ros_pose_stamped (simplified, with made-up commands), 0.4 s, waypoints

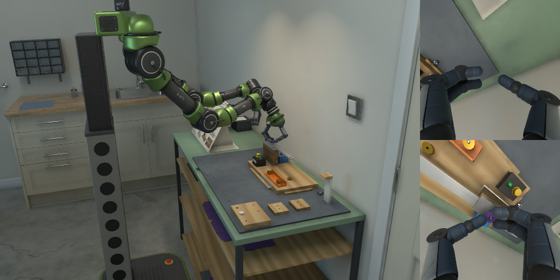R 693 -74 155, -3 4 -100, -70 71 5, 8, tips 0 -14 129, 12 12 131, -12 11 131. L 735 245 146, -3 -7 -100, 61 79 -7, 24, tips 0 22 130, 12 -20 131, -12 -20 130. Base. Camera -47 -1613 778, 24 91 -34, 96 -27 -3
right_pose: {position: {x: 0.6930, y: -0.0737, z: 0.1546}, orientation: {x: 0.381, y: -0.924, z: -0.024, w: 0.005}}
right_gripper: {position: 0.0083}
right_thumb: {thumb_x: 0.0000, thumb_y: -0.0138, thumb_z: 0.1292}
right_index: {index_x: 0.0115, index_y: 0.0121, index_z: 0.1311}
right_middle: {middle_x: -0.0115, middle_y: 0.0111, middle_z: 0.1306}
left_pose: {position: {x: 0.7355, y: 0.2451, z: 0.1463}, orientation: {x: -0.320, y: -0.947, z: 0.039, w: 0.002}}
left_gripper: {position: 0.0242}
left_thumb: {thumb_x: 0.0000, thumb_y: 0.0215, thumb_z: 0.1295}
left_index: {index_x: 0.0115, index_y: -0.0198, index_z: 0.1311}
left_middle: {middle_x: -0.0115, middle_y: -0.0198, middle_z: 0.1304}
base: {forward: 0.0000, left: 0.0000, turn_left: 0.000}

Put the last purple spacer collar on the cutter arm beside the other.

right_pose: {position: {x: 0.6930, y: -0.0737, z: 0.1466}, orientation: {x: 0.381, y: -0.924, z: -0.024, w: 0.005}}
right_gripper: {position: 0.0047}
right_thumb: {thumb_x: 0.0000, thumb_y: -0.0122, thumb_z: 0.1291}
right_index: {index_x: 0.0115, index_y: 0.0096, index_z: 0.1299}
right_middle: {middle_x: -0.0115, middle_y: 0.0090, middle_z: 0.1295}
left_pose: {position: {x: 0.7352, y: 0.2444, z: 0.1460}, orientation: {x: -0.320, y: -0.947, z: 0.038, w: 0.002}}
left_gripper: {position: 0.0247}
left_thumb: {thumb_x: 0.0000, thumb_y: 0.0216, thumb_z: 0.1295}
left_index: {index_x: 0.0115, index_y: -0.0207, index_z: 0.1310}
left_middle: {middle_x: -0.0115, middle_y: -0.0206, middle_z: 0.1312}
base: {forward: 0.0000, left: -0.0003, turn_left: 0.000}
